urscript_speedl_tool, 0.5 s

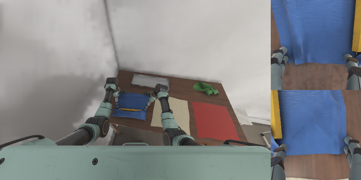R 97 735 385, -37 93 7, 19 0 98, 126, tips 0 -76 145, 12 74 146, -12 74 146. L -144 736 413, 10 99 -4, -19 -2 -98, 126, tips 0 75 146, 12 -74 147, -12 -74 147. Base. Head 0 55. Camera 1558, 0 82 57, 100 0 0

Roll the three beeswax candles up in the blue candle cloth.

speedl(in_tool([0.000, 0.002, 0.010, 0.00, 0.00, 0.00]), a=5) # right
rq_move(0) # right
set_thumb([0.000, 0.000, 0.000]) # right
set_index([0.000, 0.000, 0.000]) # right
set_middle([0.000, 0.000, 0.000]) # right
speedl(in_tool([0.000, 0.000, 0.012, 0.00, 0.00, 0.00]), a=5) # left
rq_move(0) # left
set_thumb([0.000, 0.000, 0.000]) # left
set_index([0.000, 0.000, 0.000]) # left
set_middle([0.000, 0.000, 0.000]) # left
set_base([0.000, 0.000, 0.000])
set_head([0.00, 0.00])
